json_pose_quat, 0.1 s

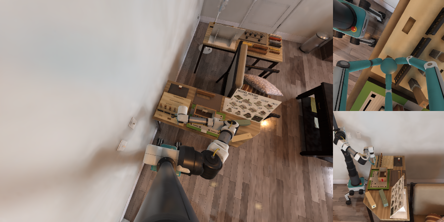R 386 -57 56, 0 1 -100, 99 -14 0, 34, tips 0 -22 198, 20 12 199, -21 12 199. Base. Camera 31 4 1213, 35 7 -93, 20 -98 0
{"arm": {"position": [0.386, -0.057, 0.056], "rotation": [0.001, -0.756, -0.655, -0.002], "gripper": 0.034, "thumb": [0.000, -0.022, 0.198], "index": [0.020, 0.012, 0.199], "middle": [-0.021, 0.012, 0.199]}, "base": [0.000, 0.000, 0.000]}

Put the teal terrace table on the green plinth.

{"arm": {"position": [0.386, -0.057, 0.062], "rotation": [0.002, -0.756, -0.655, -0.001], "gripper": 0.019, "thumb": [0.000, -0.011, 0.195], "index": [0.004, 0.003, 0.194], "middle": [-0.004, 0.002, 0.193]}}
